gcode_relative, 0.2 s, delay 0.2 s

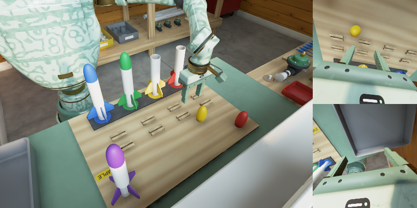R 478 -254 249, 0 0 -100, 0 -100 0, 110. L 507 405 145, -1 -1 -100, 15 -99 0, 57. Base. Camera 910 68 620, -63 30 -71, 43 90 1

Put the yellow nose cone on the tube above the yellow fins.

T2 G91 G1 X6.2 Y13.6 Z-7.2
